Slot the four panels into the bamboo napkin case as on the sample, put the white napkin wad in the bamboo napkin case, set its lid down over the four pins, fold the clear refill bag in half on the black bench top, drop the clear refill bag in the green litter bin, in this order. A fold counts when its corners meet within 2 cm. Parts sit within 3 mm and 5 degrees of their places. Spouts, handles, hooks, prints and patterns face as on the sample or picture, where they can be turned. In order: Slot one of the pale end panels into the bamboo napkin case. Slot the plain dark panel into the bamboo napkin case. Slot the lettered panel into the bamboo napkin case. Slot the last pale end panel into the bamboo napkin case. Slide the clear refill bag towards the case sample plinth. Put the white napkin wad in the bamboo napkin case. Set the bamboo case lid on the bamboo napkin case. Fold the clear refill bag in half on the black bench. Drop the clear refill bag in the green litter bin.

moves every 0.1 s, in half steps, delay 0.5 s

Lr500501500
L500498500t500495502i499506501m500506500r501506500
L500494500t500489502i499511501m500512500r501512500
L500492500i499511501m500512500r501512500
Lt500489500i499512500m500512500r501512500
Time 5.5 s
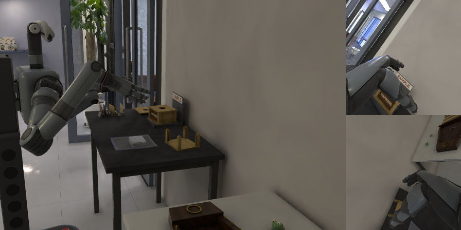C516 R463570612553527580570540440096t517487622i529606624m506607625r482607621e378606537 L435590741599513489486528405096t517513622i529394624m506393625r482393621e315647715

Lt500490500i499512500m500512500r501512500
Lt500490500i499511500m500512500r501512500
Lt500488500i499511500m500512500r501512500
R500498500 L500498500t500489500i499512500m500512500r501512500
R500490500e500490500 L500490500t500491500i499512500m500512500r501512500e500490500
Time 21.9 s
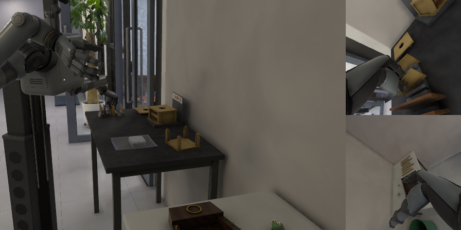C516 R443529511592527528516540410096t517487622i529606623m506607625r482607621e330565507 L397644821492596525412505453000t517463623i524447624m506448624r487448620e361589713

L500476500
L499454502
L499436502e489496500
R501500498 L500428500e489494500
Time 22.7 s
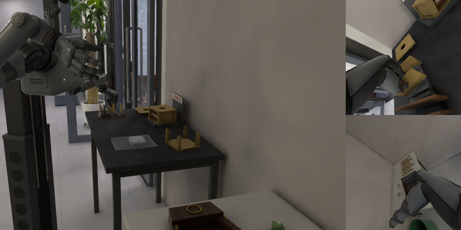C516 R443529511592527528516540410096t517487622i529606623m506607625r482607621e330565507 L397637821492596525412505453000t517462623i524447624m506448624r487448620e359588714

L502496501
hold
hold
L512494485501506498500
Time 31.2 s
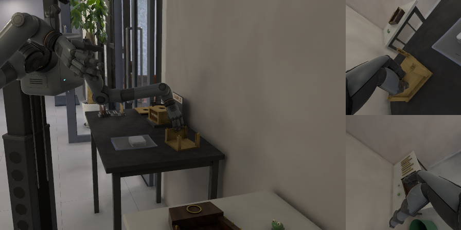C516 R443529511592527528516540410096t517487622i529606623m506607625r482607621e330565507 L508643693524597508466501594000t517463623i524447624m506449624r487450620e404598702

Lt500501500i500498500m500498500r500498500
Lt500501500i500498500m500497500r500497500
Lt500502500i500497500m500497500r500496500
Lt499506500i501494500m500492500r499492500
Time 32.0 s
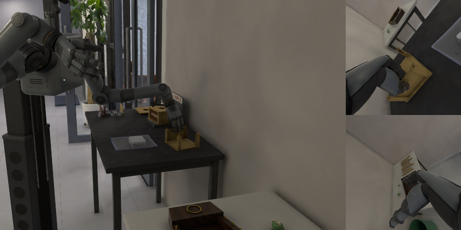C516 R443529511592527528516540410096t517487622i529606623m506607625r482607621e330565507 L508643693524597508466501594005t518466623i524444624m506445624r487447620e404598702

L500482500r500499500
L499460502
L499432502
L488422511499496502500t500499500r500501500e497496509
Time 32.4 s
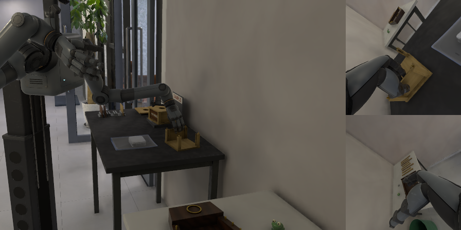C516 R443529511592527528516540410096t517487622i529606623m506607625r482607621e330565507 L508643693524597508466501594016t517470623i525438624m506438624r486438621e404598702

L470428530499490502500t501493499i500503500m500501500
L450446550501482504500t500498500i500501500m500500501
R499498502 L436468566500476506500t501493498i500504499m500502499
L428484576500474506500t500503500i500499500m500500501
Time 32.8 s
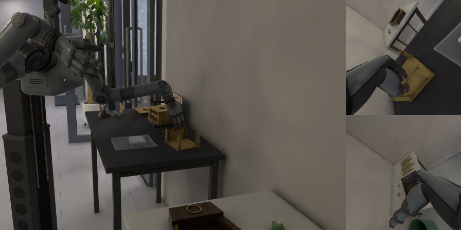C516 R443529511592527528516540410096t517487622i529606623m506607625r482607621e330565507 L507635693525597508466501594016t517470623i525437624m506437624r486437621e404598704

L428488578498474506500t500503501m500500501
L428488576498474506500i500498501m500499501e440500502
L429490575500474506500e444500497
L429492575500474506500m500500499
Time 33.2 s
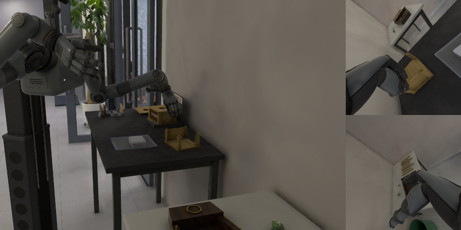C516 R443529511592527528516540410096t517487622i529606623m506607625r482607621e330565507 L500623700522597510457500590011t517466623i525439624m506438625r486438621e399597706

R498500499 L428492576500474506500
L428492578500472506500
L428492578498472506500
L428494576498474506500
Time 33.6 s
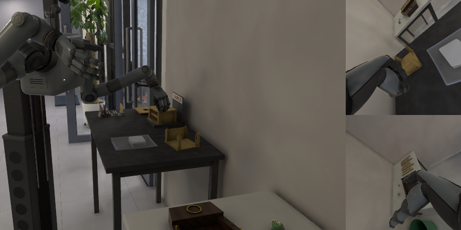C516 R443528511592527528516540410096t517487622i529606623m506607625r482607621e330565507 L483620717516598513440499580014t517468624i525438625m506438625r486438621e385597708

R502500501 L428496576498474506500
L426496578500474506500e468492495
L426496578500474506500
L428498578498472506500
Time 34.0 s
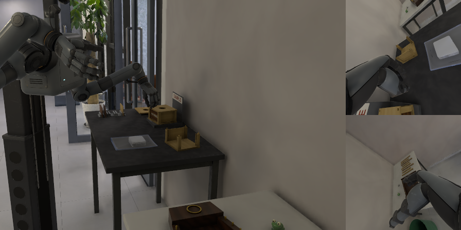C516 R443528511592527528516540410096t517487622i529606623m506607625r482607621e330565507 L467618734509598515425497566014t517469624i525438625m506438624r486438621e373596708

L428500576498472506500
L428500578498474506500
L428500578499474504500
L428502578499474504500
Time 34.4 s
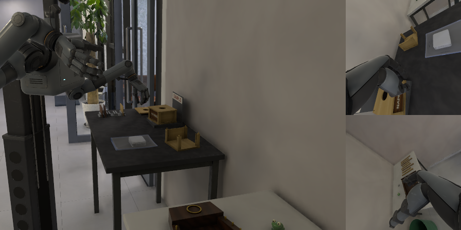C516 R443528511592527528516540410096t517487622i529606623m506607625r482607621e330565507 L451617751502599515414494550014t517469624i525438625m506438624r486438621e365594708

L428502576498474506500
L428502578498472506500
L428504578498472506500
L426506578498474506500
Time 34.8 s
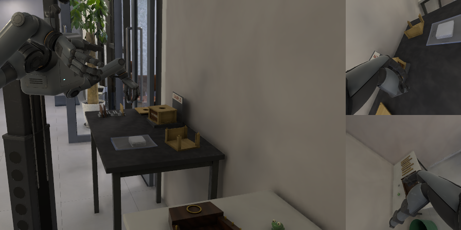C516 R443528511592527528516540410096t517487622i529606623m506607625r482607621e330565507 L434617768496599512405492531014t517469624i525438625m506438624r486438621e359591709

L426506578498474506500
L428506576499474504500
L428508576499474504500
L426510578498474506500
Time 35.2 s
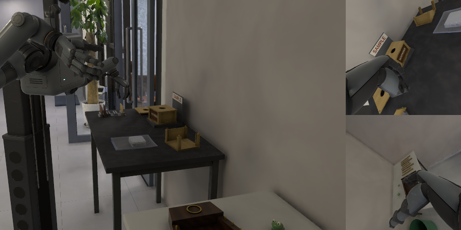C516 R443528511592527528516540410096t517487622i529606623m506607625r482607621e330565507 L418618785490599509401489512014t517469624i525438625m506438624r486438621e356588712

L426510578498474506500
L438522567499476504500
L456544546499482502500
L478552526501492503500
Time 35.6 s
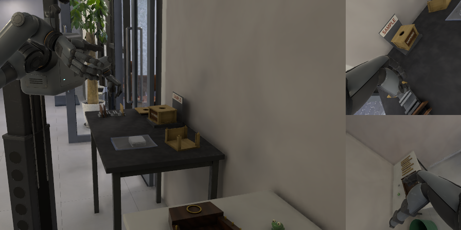C516 R443528511592527528516540410096t517487622i529606623m506607625r482607621e330565507 L400619804486599503401486490014t517469624i525438625m506438624r486438621e356581720

L494544511501498503500
R501502498 L499526502
L500512500
L498502499
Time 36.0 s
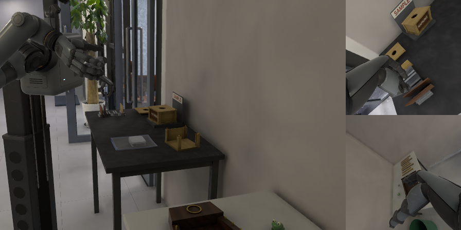C516 R443528511592527528516540410096t517487622i529606623m506607625r482607621e330565507 L386625817483599498405483474014t517469624i525438625m506438624r486438621e359574728

hold
hold
L500512500
L500526500
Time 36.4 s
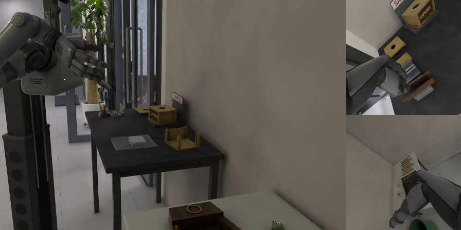C516 R443529511592527528516540410096t517487622i529606623m506607625r482607621e330565507 L385631819482598498405483473014t517469624i525438625m506438624r486438621e361573729

L500534500
L500538500
L500534500
L500526500
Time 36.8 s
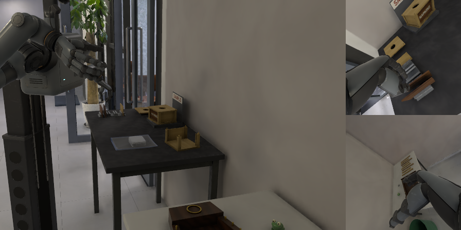C516 R443529511592527528516540410096t517487622i529606623m506607625r482607621e330565507 L385631819482598498405483473014t517469624i525438625m506438624r486438621e361573729

L500514500
hold
hold
Lt500497500i500503500m500502500r500503500
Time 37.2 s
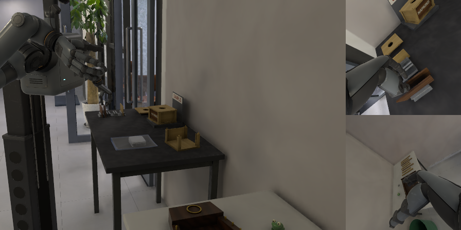C516 R443529511592527528516540410096t517487622i529606623m506607625r482607621e330565507 L385640819482598498405483473014t517469624i525438625m506438624r486438621e365574730

Lt500494500i499505500m500504500r500505500
Li499506500m500504500
Lt500495500i499506500m500505500r500505500
Lt500495500i499506500m500505500r500505500
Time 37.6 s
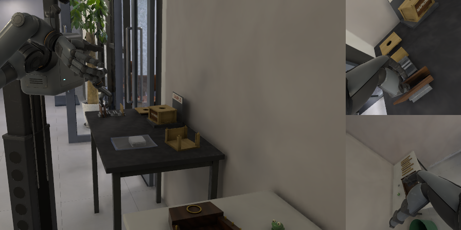C516 R443529511592527528516540410096t517487622i529606623m506607625r482607621e330565507 L385642819482598498405483473014t517469624i525438625m506438624r486438621e366574730

Lt500500499i500501499m500505500r500505500
Lt500500499m500505500
Lt501486496i499509497m500502499r500502499
Lt503474490i499516494m500504497r500503499
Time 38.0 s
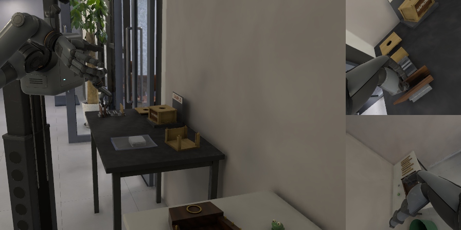C516 R443529511592527528516540410096t517487622i529606623m506607625r482607621e330565507 L385642819482598498405483473005t517464624i524443625m506442624r486442621e365574730

Lt504465484i498521491m500506495r500504498
Lt505468484m500508495
hold
hold
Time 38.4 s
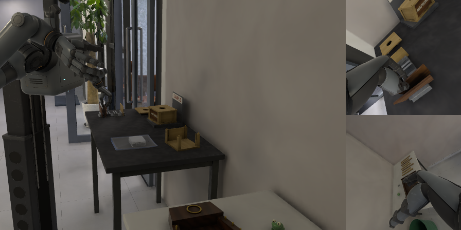C516 R443529511592527528516540410096t517487622i529606623m506607625r482607621e330565507 L385642819482598498405483473002t517463624i524445625m506446625r487448621e365574730

L500490500t505469485i498521490
L500476500
L500454500
L500436500
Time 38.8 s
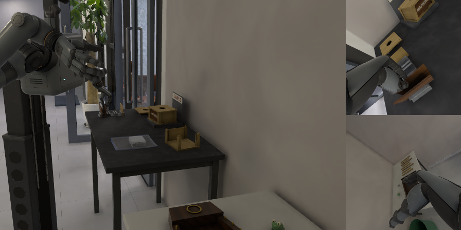C516 R443529511592527528516540410096t517487622i529606623m506607625r482607621e330565507 L385642819482598498405483473000t516461623i524445625m506446624r487448621e365574730

L500428500
L500430500
L500448500
L500468500
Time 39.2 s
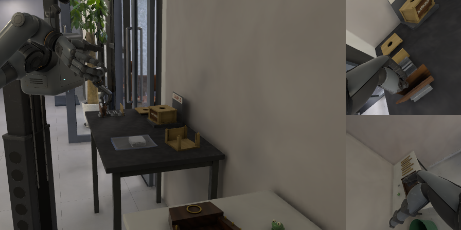C516 R443529511592527528516540410096t517487622i529606623m506607625r482607621e330565507 L385637819482598498405483473000t517461623i524445625m506446624r487448621e363574729

L500484500e502502501
hold
hold
hold
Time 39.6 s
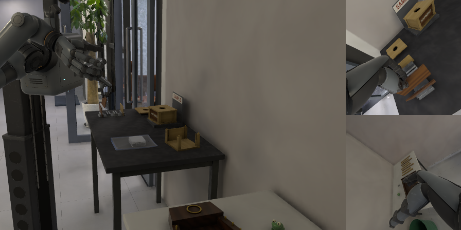C516 R443529511592527528516540410096t517487622i529606623m506607625r482607621e330565507 L385622819482598498405483473000t517461623i524445625m506446624r487448621e359572729

hold
L518496485
L536490470499498502500
L546488459
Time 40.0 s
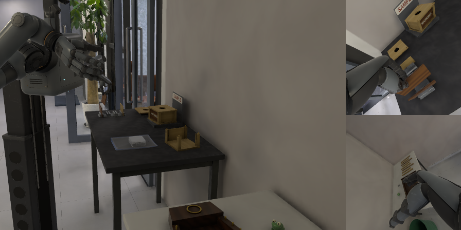C516 R443529511592527528516540410096t517487622i529606623m506607625r482607621e330565507 L385620819482598498405483473000t517461623i524445625m506446624r487448621e359572729

R501500498 L553486453497500501500
L565486442497500503500
L576484436499498504500
L582482430497498503500
L581482427497498503500
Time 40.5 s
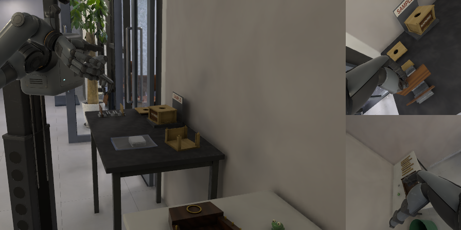C516 R443529511592527528516540410096t517487622i529606623m506607625r482607621e330565507 L390619815482598498406482472000t517461623i524445625m506446624r487448621e358575727

L581484427497498503500
R500500500 L582488430497498503500
L582488430497498503500
L582490430497498503500
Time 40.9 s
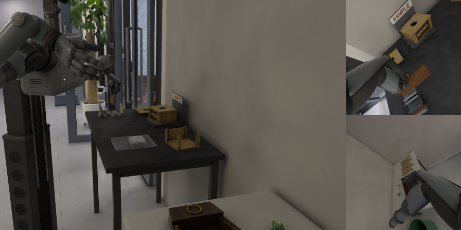C516 R443528511592527528515540410096t517487622i529606623m506607625r482607621e330565507 L405616802480598497406480471000t517461623i524445625m506446624r487448621e357581721

L583492428497498503500
L583494428497498503500e539518493
L583494428499498504500e543518494
L583496428499500504500
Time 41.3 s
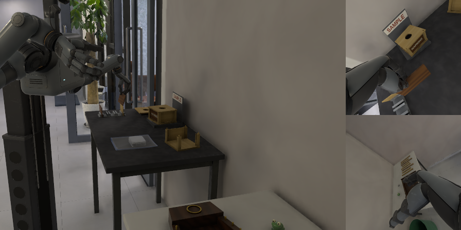C516 R443529511592527528515540410096t517487622i529606623m506607625r482607621e330565507 L423613786477597495407477470000t517461623i524445625m506446624r487448621e360587716

L583498428497500503500
L583498428497498503500
L583500428497498503500
L583502428497498503500
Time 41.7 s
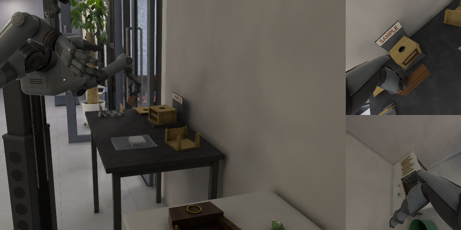C516 R443529511592527528516540410096t517487622i529606623m506607625r482607621e330565507 L443611768475596492409474469000t517461623i524445625m506446624r487448621e369591714

L583504428m500507496r500505498
L583506428499498504500
L583506428499498504500
L583508428
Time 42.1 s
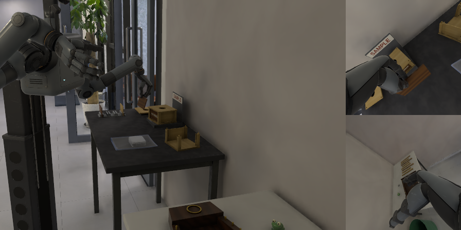C516 R443528511592527528516540410096t517487622i529606623m506607625r482607621e330565507 L459611754472596491410471468000t517461623i524445625m506446624r487448621e377593714

L583508428497498501500
L581510427497498503500
L581512427
L581514427499498502500
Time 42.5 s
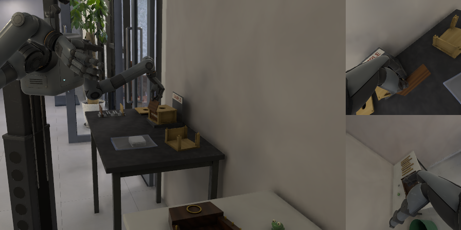C516 R443528511592527528516540410096t517487622i529606623m506607625r482607621e330565507 L477612739470595489411468467000t517461623i524445625m506446624r487448621e390594713

L581516427497498503500
L582518430497498503500
L582518430
L578518430499498502500
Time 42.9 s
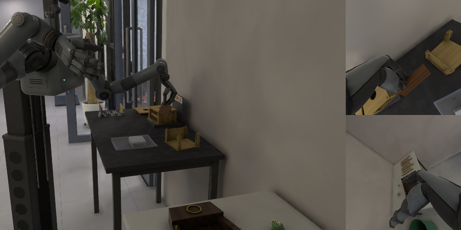C516 R443529511592527528516540410096t517487622i529606623m506607625r482607621e330565507 L495614723468594487412465467000t517461623i524445625m506446624r487448621e405594710

L566518439497498501500
L555516452
L546514459498500499500
L537510467499500502500
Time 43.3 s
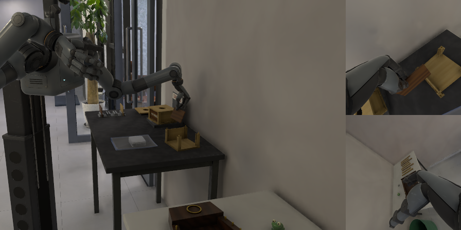C516 R443529511592527528515540410096t517487622i529606623m506607625r482607621e330565507 L516618705465592485414462466000t517461623i524445625m506446624r487448621e425590701

L522506480
hold
hold
hold
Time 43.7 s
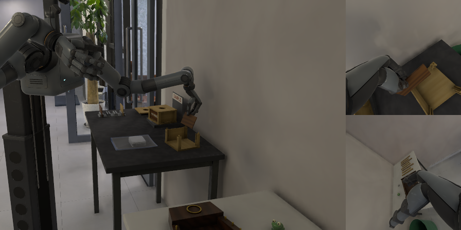C516 R443529511592527528515540410096t517487622i529606623m506607625r482607621e330565507 L527621695464592483415460466000t517461623i524445625m506446624r487448621e434586695

hold
L503504503499500497500
L507510505
L505514504501500498500
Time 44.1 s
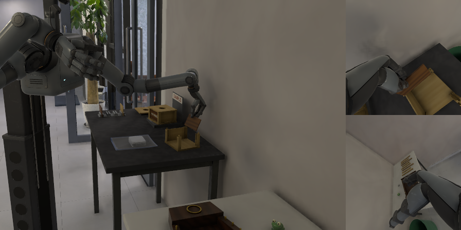C516 R443529511592527528516540410096t517487622i529606623m506607625r482607621e330565507 L531622691463591483415459466000t517461623i524445625m506446624r487448621e439582691

L502512501
L501510498
L501506498
L501504496
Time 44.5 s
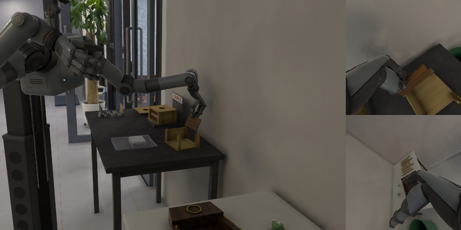C516 R443529511592527528516540410096t517487622i529606623m506607625r482607621e330565507 L532623692464592483415460466000t517461623i524445625m506446624r487448621e439583691

L501502496t506470486i498522490m500507497r500506497
L504500499
L505500504501500498500
L499498502503500491500
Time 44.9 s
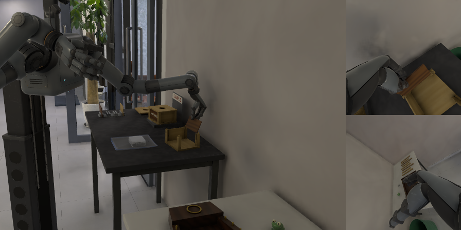C516 R443529511592527528516540410096t517487622i529606623m506607625r482607621e330565507 L532626692465592483414461466000t517461623i524445625m506446624r487448621e439583691

L490498499508498484500
L482498496512498477500
L479498493514500473500
L478500490514500471500
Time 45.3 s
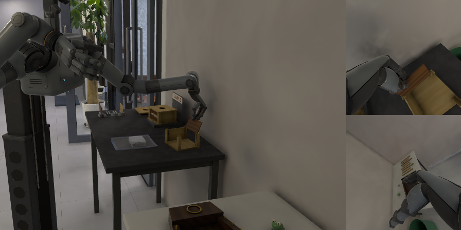C516 R443529511592527528516540410096t517487622i529606623m506607625r482607621e330565507 L533626692465592483414461466000t517461624i524445625m506446624r487448620e440582691

L479504488514500471500
L481508489514500473500
L482510491512500477500
L489506494507500486500t505469485m500506497r500504498
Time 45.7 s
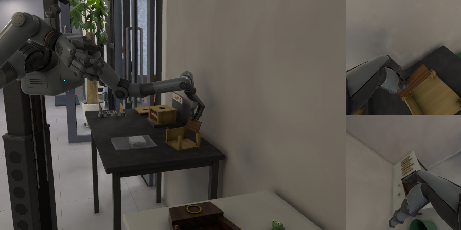C516 R443529511592527528516540410096t517487622i529606623m506607625r482607621e330565507 L531626691480598491410478463000t517461624i524445625m506446624r487448620e430590693

hold
L500502500
hold
hold
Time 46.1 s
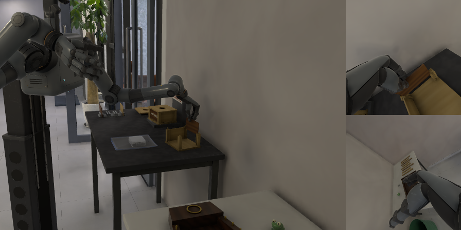C516 R443529511592527528516540410096t517487622i529606623m506607625r482607621e330565507 L528626689499600500408499462000t517461624i524445625m506446624r487449620e420596694

hold
L500508500
L500520500
L500534500497500501500
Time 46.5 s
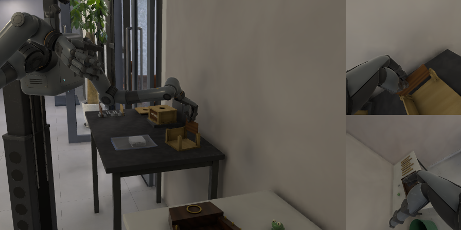C516 R443529511592527528516540410096t517487622i529606623m506607625r482607621e330565507 L527627689503600503408504462000t517461624i524445625m506446624r487448620e416598694

L499544502
L499546502
L499540502
L500528500
L500518500
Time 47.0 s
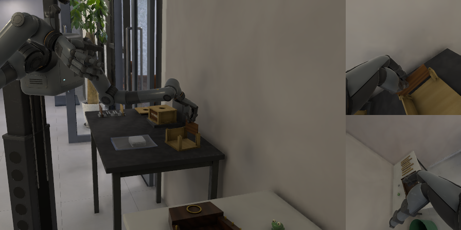C516 R443529511592527528516540410096t517487622i529606623m506607625r482607621e330565507 L527630689502600502408503462000t517461624i524445625m506446624r487448620e415598694

hold
hold
hold
Lt502484494i499512495m500503498r500502499
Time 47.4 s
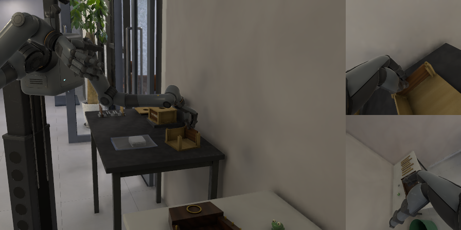C516 R443529511592527528516540410096t517487622i529606623m506607625r482607621e330565507 L527639689502600501408502462000t517461624i524445625m506446624r487448620e414599693

Lt499500500i500501500m500501500r500501500
Lt500501500i500499500m500499500r500499500
Lt500501500i500498500m500498500r500498500
Lt500501500i500498500m500497500r500497500
Lt500502500i500497500m500497500r500497500
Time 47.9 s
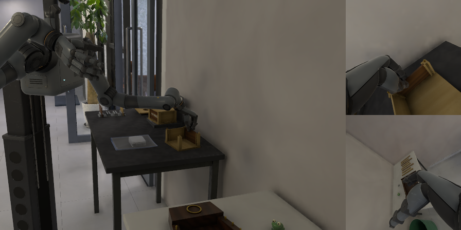C516 R443529511592527528516540410096t517487622i529606623m506607625r482607621e330565507 L527641689502600501408503462000t517461624i524445625m506446624r487448620e414599693

Lt500507499i501492499m500493500r499491500
Li501494499
Lt500504499r499494501
L500500500t500501500i500499500r500497501
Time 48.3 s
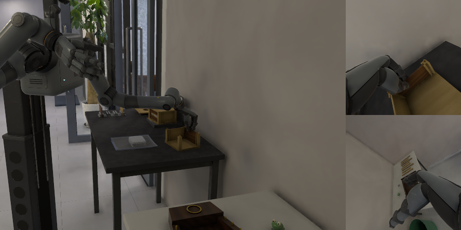C516 R443529511592527528516540410096t517487622i529606623m506607625r482607621e330565507 L527641689502600501408503462004t517464624i524443626m506444624r487446620e414599693

L500494500
L500480500i500501500
L500456500
L500428500
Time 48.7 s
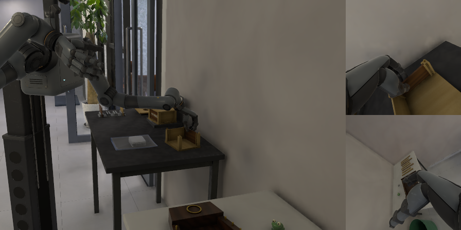C516 R443529511592527528516540410096t517487622i529606623m506607625r482607621e330565507 L527641689502600501408503462016t517469623i525437625m506438624r486439620e414599693

L488420511498492499500t500501500i500499500m500498500r500498500
L469430527498480499500e486500514
L450454544498470499500
L440476551499466497500t500501500i500499500
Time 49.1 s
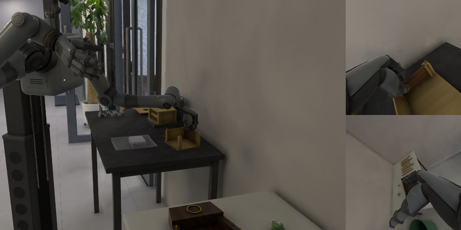C516 R443529511592527528516540410096t517487622i529606623m506607625r482607621e330565507 L527636689502600501408503462016t517470623i525437625m506437624r486437621e415598693

L436490554499462497500
L436494554501462498500
L436494554501462498500
L436496554501462498500
